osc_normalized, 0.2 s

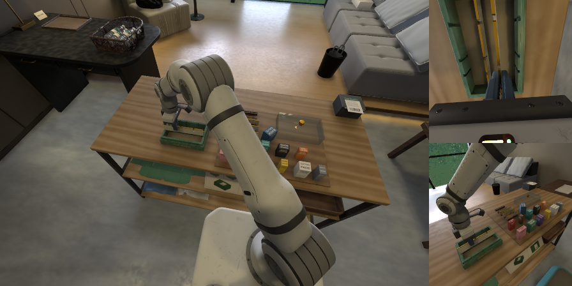R 519 454 90, -1 0 -100, -100 1 1, 3. Base. Camera -5 164 770, 56 11 -82, 19 -98 0

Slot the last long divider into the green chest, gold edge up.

[0.002, -0.005, -0.028, -0.024, -0.005, -0.001, 1.00, 0.000, 0.000, 0.000]
